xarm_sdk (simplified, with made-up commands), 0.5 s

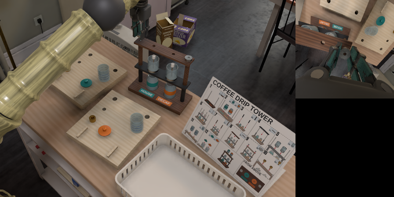R 909 -398 1196, 0 0 -100, 21 98 0, 27. Base. Camera -210 -840 2089, 63 22 -75, 35 -94 2
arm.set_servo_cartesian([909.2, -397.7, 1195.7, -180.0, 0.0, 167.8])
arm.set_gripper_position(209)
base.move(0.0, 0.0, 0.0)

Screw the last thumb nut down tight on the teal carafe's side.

arm.set_servo_cartesian([910.6, -397.9, 1186.8, -180.0, 0.0, 167.8])
arm.set_gripper_position(136)
